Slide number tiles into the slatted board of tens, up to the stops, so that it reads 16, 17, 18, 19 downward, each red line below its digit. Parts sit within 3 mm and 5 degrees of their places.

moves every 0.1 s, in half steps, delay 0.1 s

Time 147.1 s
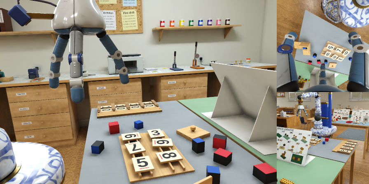C513 R474516338500600500490500599142t500418647i571541647m429541647e394447346

hold
R500494500
R500482500e500482500
R500466500e500464500
R500452500e500454500
R500448500e500456500
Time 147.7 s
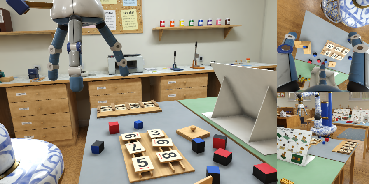C513 R474512338500600500490500599142t500418647i571541647m429541647e394443346

R500448500e500456500
R500452500e500456500
R500456500e500456500
R500458500e500456500
R500468500e502456499
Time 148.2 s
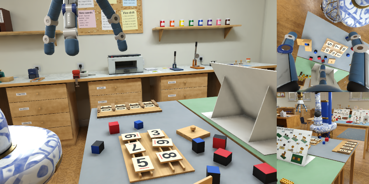C513 R474498338500600500490500599142t500418647i571541647m429541647e394432346

R500484500e502470499
hold
hold
hold
hold
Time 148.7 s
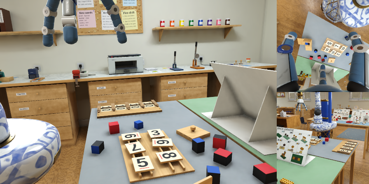C513 R474495338500600500490500599142t500418647i571541647m429541647e394426346

hold
B502504506
B506513518
B510524532
R501498504 B514535546
B518544558
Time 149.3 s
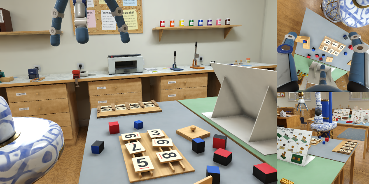C513 R476495347500600500485500599142t500418647i571541647m429541647e396426351

B521550568
B521554573
B522557575
B522557575
B521553571
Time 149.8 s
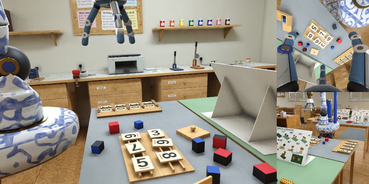C513 R481495390500600500464500593142t500418647i571541647m429541647e402426381

B519548564
B516539553
B513530540
B508519525
hold
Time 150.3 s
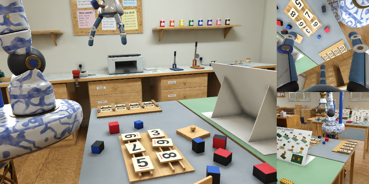C513 R475495439500600500443500582142t500418647i571541647m429541647e401426407

hold
hold
hold
hold
hold
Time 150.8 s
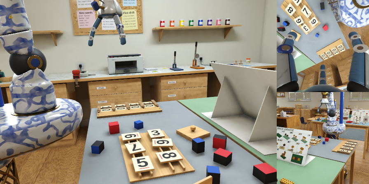C513 R474495442500600500442500581142t500418647i571541647m429541647e401426409

R503506497500506500500t500503500i497498500m503498500
R508514493500514500500t500509500i493496500m507496500
R515528487500524500500t500512500i490494500m510494500
R522540483500534500500t500510500i491495500m509495500
R527550479500544500500t500507500i491495500m509495500
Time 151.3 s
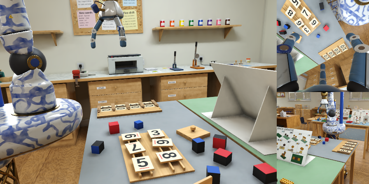C513 R475497441500600500447500585135t500424647i565538647m435538647e401426411

R532556475500550500500t500506500i491495500m509495500
R533560473499554498500t500505500i491495500m509495500
R533562473499554498500t500506500i491495500m509495500
R533560473499554498500t500507500i491495500m509495500
R532560473500554500500t500508500i491494500m509494500
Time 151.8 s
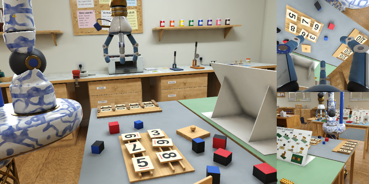C513 R484513435500600500492500600103t500437647i550529647m450529647e409425418

R532560473500554500500t500508500i496498500m504498500
R532560475499554498500t500508500i496498500m504498500
R533560473499554498500t500508500i497498500m503498500
R532560473499552498500t500499499i496497499m504498499
R533560473499552498500t500511499i481489496m519489496
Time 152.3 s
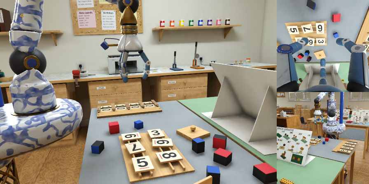C513 R492528428499600500540500592082t500450647i542524647m458524647e421427427

R533560473499554498500t500503500i499500500m501500500
R532560473499554498500t500513498i489494498m511494498
R532562473499554498500t500498500i509505501m491505501
R532560475502552499500
R532560475502552499500
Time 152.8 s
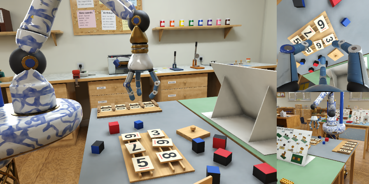C513 R500543421500600500575500566060t500459646i531518645m468519645e437434435

R532560473499554498500e562542525
R532560473499554498500
R532560475499554498500
R532560475500552500500
R528554477499546498500
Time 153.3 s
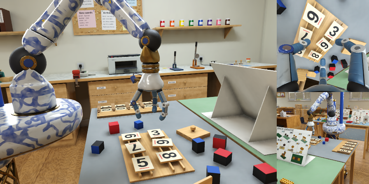C513 R509560414500600500598500518076t500454646i540523646m460523646e454445441

R525546480499540498500
R517532486499530498500
R510520493502518499500
R505510496502508499500
hold
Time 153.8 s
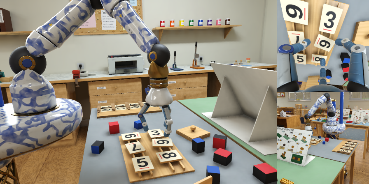C513 R514570409500600500599500488076t500454646i540523646m460523646e464454441

hold
hold
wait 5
R498498501
hold
hold
